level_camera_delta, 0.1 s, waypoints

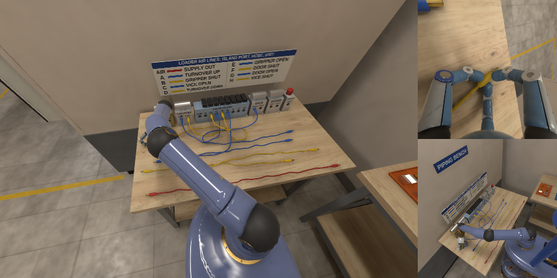R -329 703 505, -48 84 -27, -78 -26 56, 16, tips 0 -16 133, 15 8 133, -12 8 133. Base. Head -12 52. Camera 710, 0 79 62, 100 0 0

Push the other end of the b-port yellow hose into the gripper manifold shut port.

R499485500494500509484t500504498i495497497m504497497 B500500500
